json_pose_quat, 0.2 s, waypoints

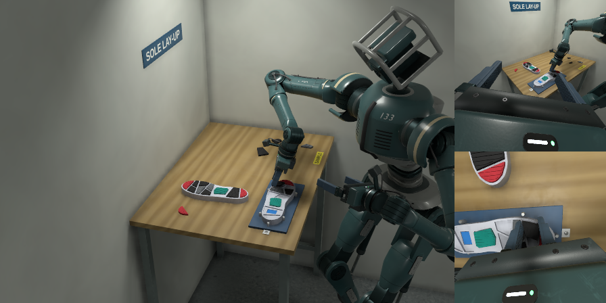R 339 -272 59, 26 -18 -95, -59 -81 -1, 31. L 427 207 341, 18 -98 -7, -94 -15 -31, 110. Base. Camera 1263 1256 1179, -37 -79 -49, -89 45 -4
{"right": {"position": [0.339, -0.272, 0.059], "rotation": [0.046, 0.938, -0.306, 0.156], "gripper": 0.031}, "left": {"position": [0.427, 0.207, 0.341], "rotation": [0.350, 0.481, -0.551, 0.585], "gripper": 0.110}, "base": [0.000, 0.000, 0.000]}

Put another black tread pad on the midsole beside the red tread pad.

{"right": {"position": [0.340, -0.273, 0.054], "gripper": 0.027}}
